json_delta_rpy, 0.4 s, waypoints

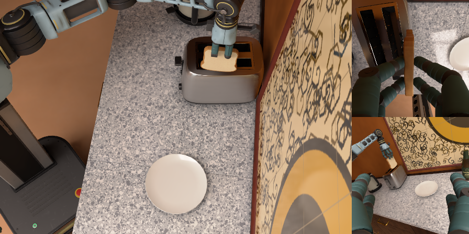R 371 -63 381, 29 95 -7, 89 -30 -35, 112, tips 19 -66 131, 19 66 131, -19 66 131, -19 -66 131. L 365 669 325, 1 -1 -100, 70 -72 1, 7, tips 19 12 131, 19 -11 131, -19 -12 132, -19 12 132. Camera 834 123 1408, -32 26 -91, 62 78 1

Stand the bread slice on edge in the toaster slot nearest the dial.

{"right": {"position": {"x": 0.0, "y": -0.1, "z": 0.0}, "rotation": {"roll": 0.1, "pitch": 0.0, "yaw": 0.0}}, "left": {"position": {"x": -16.2, "y": 43.6, "z": -2.0}, "rotation": {"roll": 0.9, "pitch": -0.2, "yaw": 7.8}, "grip": 0.04, "thumb": {"thumb_x": 0.0, "thumb_y": -0.1, "thumb_z": -0.6}, "index": {"index_x": 0.0, "index_y": 0.7, "index_z": -0.2}, "middle": {"middle_x": 0.0, "middle_y": 0.6, "middle_z": -0.1}, "ring": {"ring_x": 0.0, "ring_y": -0.5, "ring_z": 0.1}}}
